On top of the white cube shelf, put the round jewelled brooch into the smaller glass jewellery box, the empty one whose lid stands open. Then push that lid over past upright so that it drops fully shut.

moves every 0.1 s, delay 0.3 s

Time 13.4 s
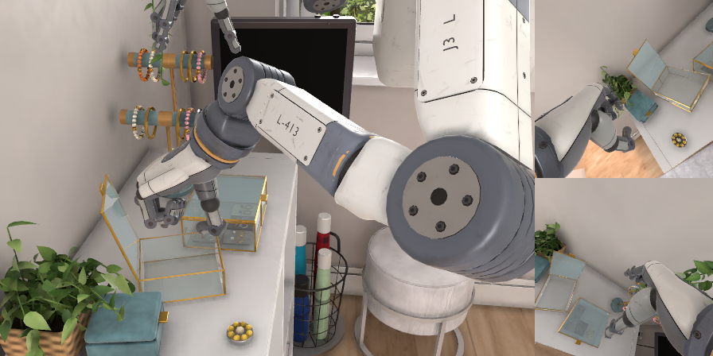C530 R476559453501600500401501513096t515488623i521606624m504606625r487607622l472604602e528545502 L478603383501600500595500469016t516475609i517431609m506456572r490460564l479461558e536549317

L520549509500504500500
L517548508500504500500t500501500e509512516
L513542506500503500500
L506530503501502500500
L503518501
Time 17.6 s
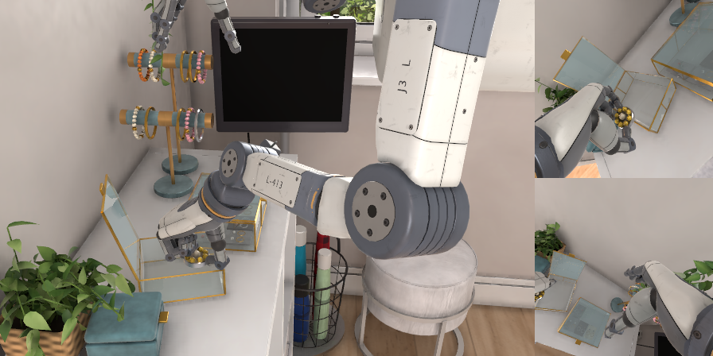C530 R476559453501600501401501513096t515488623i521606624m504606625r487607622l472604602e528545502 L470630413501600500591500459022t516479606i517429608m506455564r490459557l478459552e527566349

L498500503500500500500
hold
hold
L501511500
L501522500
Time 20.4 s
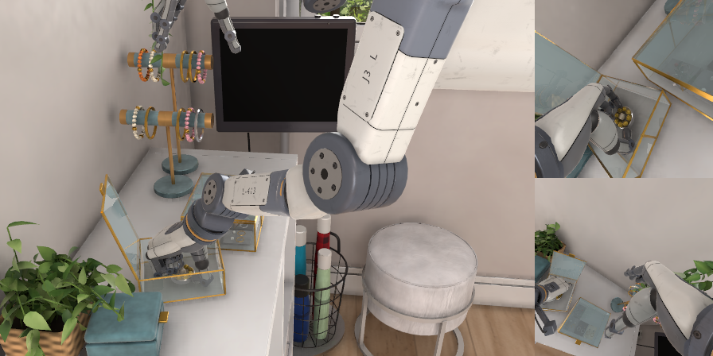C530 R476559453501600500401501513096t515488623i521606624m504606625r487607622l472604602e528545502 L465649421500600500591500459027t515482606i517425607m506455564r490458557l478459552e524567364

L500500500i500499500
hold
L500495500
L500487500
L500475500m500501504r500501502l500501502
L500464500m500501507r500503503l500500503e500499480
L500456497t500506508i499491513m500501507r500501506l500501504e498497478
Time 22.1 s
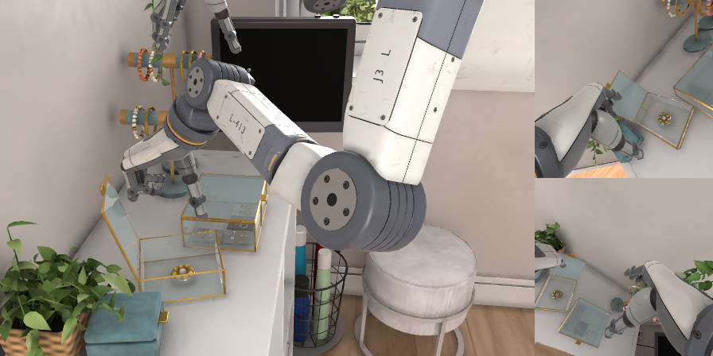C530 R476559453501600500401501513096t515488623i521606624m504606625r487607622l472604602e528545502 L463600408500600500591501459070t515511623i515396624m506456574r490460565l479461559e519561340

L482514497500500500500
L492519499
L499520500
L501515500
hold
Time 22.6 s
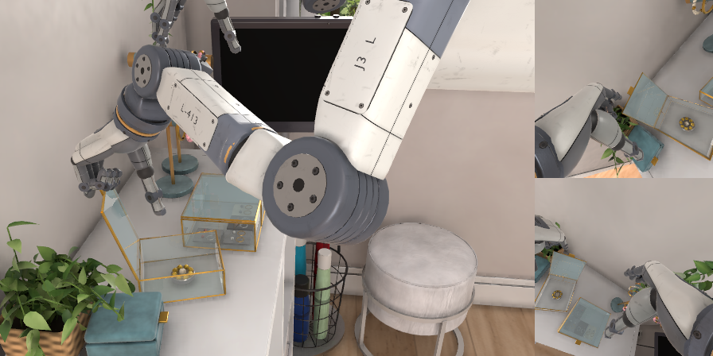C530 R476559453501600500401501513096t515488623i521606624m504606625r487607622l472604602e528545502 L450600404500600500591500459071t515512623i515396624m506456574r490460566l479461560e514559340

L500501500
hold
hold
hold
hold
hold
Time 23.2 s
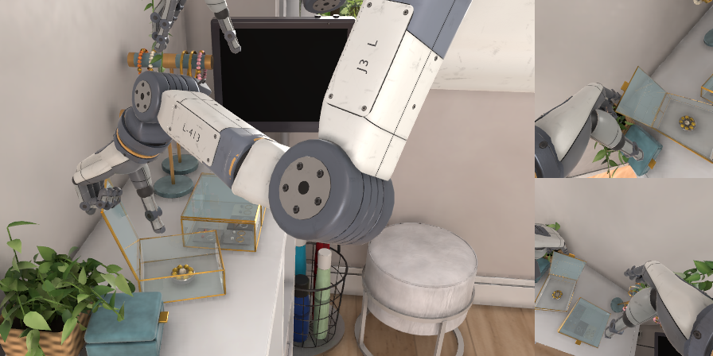C530 R476559453501600500401501513096t515488623i521606624m504606625r487607622l472604602e528545502 L450605404500600500591500459071t515512623i515396624m506456574r490460566l479461560e515560341

hold
L508499502
L517498504
L524497505
L528497505
L533499506
L538503508i500498499
L538508508
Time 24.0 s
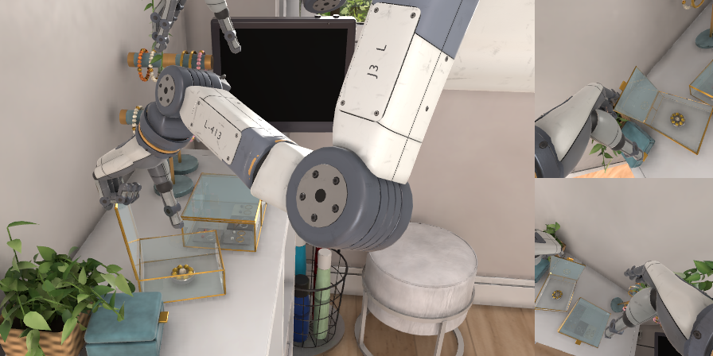C530 R476559453501600500401501513096t515488623i521606624m504606625r487607622l472604602e528545502 L460604406500600500591501459072t515512623i515395624m506456574r490460566l479461560e520561340

L537513508i500499500
L534518507
L531523506
L527528506
L523531505e516501503
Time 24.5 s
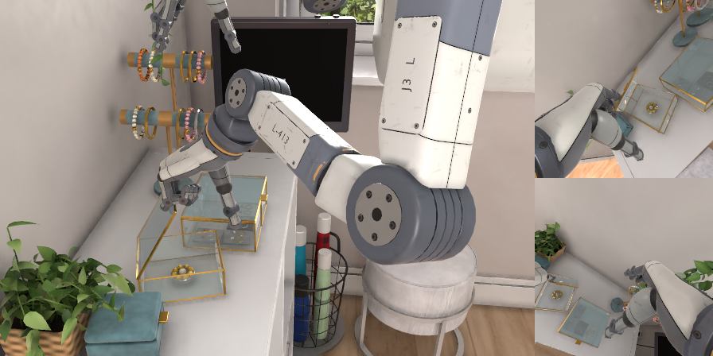C530 R476559453501600500401501513096t515488623i521606624m504606625r487607622l472604602e528545502 L480610410500600500591500459072t515512623i515395624m506456574r490460566l479461560e534564339

L518532504e511501503
L513530502
L507523502
L503516501
L501512500
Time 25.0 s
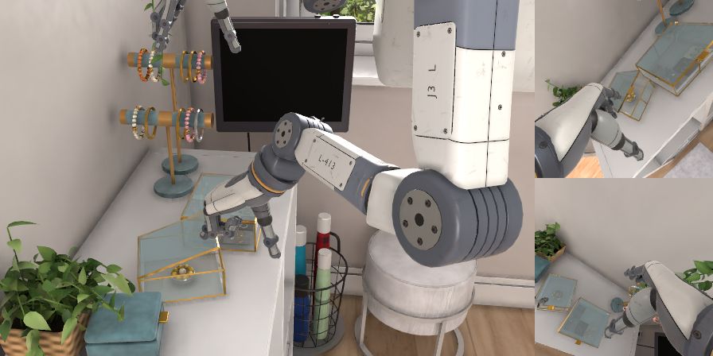C530 R476559453501600500401501513096t515488623i521606624m504606625r487607622l472604602e528545502 L491626412500600500591500459072t515512623i515394624m506456574r490460566l479461560e542565341

L501510500
L501506500
hold
hold
hold
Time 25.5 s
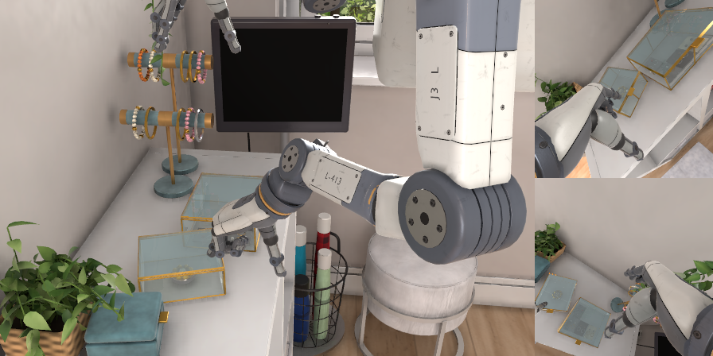C530 R476559453501600500401501513096t515488623i521606624m504606625r487607622l472604602e528545502 L492632413500600500591500459072t515512623i515394623m506456574r490460566l479461560e543565343

L500493499
L499483497
L498473492
L498468485
L498468479
L497473476e495487474
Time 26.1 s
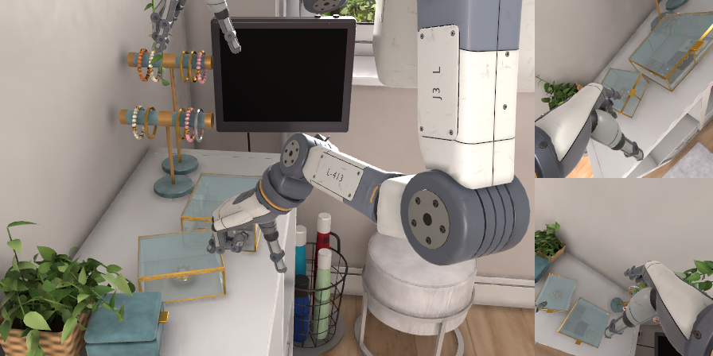C530 R476559453501600500401501513096t515488623i521606624m504606625r487607622l472604602e528545502 L492627412500600500591500459072t515512623i515394624m506456574r490460566l479461560e544564340

L497480480e494488478
L498487486
L499493493
L499498498
hold
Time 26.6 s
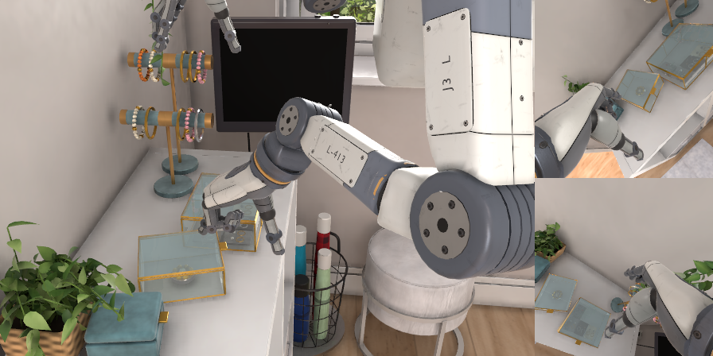C530 R476559453501600500401501512096t515488623i521606624m504606625r487607622l472604602e528545502 L491613401500600500591500459072t515512623i515394624m506456574r490460566l479461560e542558328

hold
hold
hold
hold
hold
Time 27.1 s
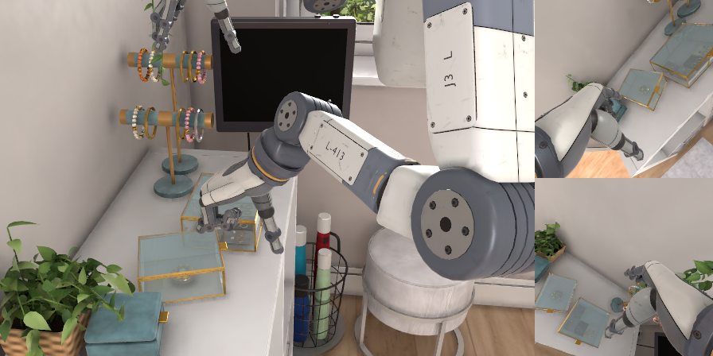C530 R476559453501600500401501513096t515488623i521606624m504606625r487607622l472604602e528545502 L490612400500600500591500459072t515512623i515394624m506456574r490460566l479461560e542558328

hold
hold
hold
hold
hold
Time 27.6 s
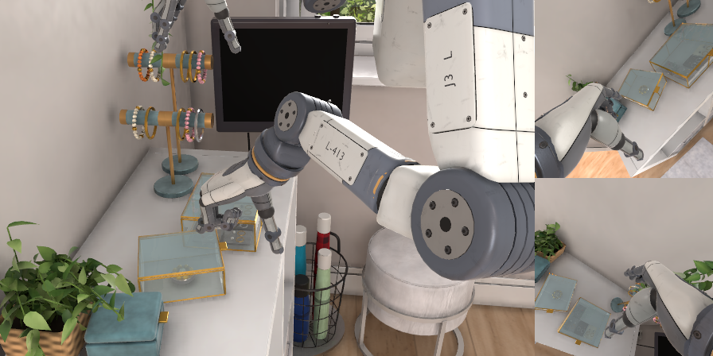C530 R476559453501600500401501513096t515488623i521606624m504606625r487607622l472604602e528545502 L490612400500600500591500459072t515512623i515394624m506456574r490460566l479461560e542558328

done
